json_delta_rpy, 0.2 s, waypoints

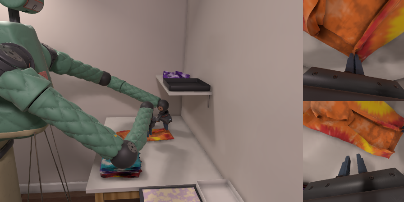R 688 291 855, 12 23 -97, 77 60 23, 20. L 858 475 811, 21 20 -96, -48 87 8, 3. Base. Camera 442 -1032 1472, 18 94 -27, 98 -19 2

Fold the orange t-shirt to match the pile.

{"right": {"position": {"x": 0.2, "y": 0.0, "z": -0.1}}, "left": {"position": {"x": 1.5, "y": -9.1, "z": 2.0}, "rotation": {"roll": 0.0, "pitch": 0.0, "yaw": 0.1}, "grip": 0.00}}
